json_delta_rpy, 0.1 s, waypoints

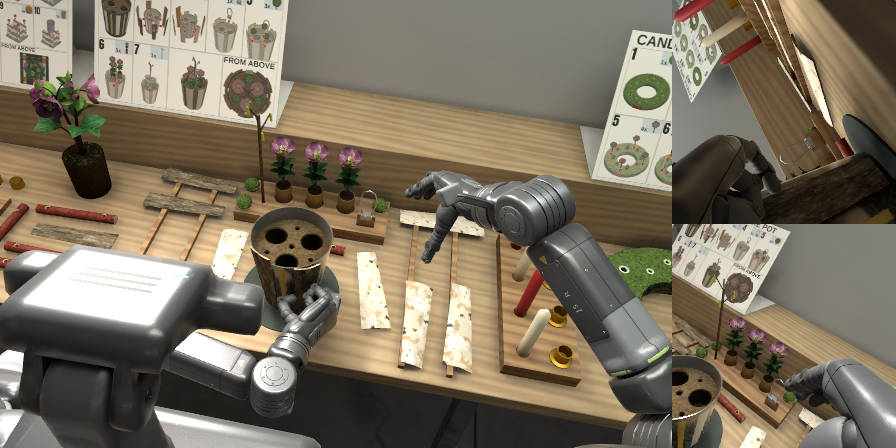R 475 -224 1178, 5 39 -92, 95 28 16, 96, tips 15 -12 123, 21 106 124, 4 106 125, -13 107 122, -28 104 102. L 467 -44 960, 87 47 -15, -48 88 -1, 20, tips 17 -23 107, 17 -71 108, 6 -45 65, -10 -42 57, -22 -41 52. Base. Camera -137 -160 1796, 68 8 -73, 17 -98 6

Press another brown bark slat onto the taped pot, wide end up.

{"right": {"position": {"x": -0.1, "y": 0.5, "z": 0.1}, "rotation": {"roll": -0.4, "pitch": 0.2, "yaw": -0.4}}, "left": {"position": {"x": 5.8, "y": 3.4, "z": -2.4}, "rotation": {"roll": -0.2, "pitch": 0.2, "yaw": 0.0}, "grip": 0.05, "thumb": {"thumb_x": 0.0, "thumb_y": -4.0, "thumb_z": -1.1}, "index": {"index_x": 1.0, "index_y": 4.1, "index_z": -0.8}, "middle": {"middle_x": 0.0, "middle_y": 0.2, "middle_z": -0.8}, "ring": {"ring_x": -0.1, "ring_y": 0.0, "ring_z": 0.0}, "little": {"little_x": 0.3, "little_y": 0.0, "little_z": 0.1}}}
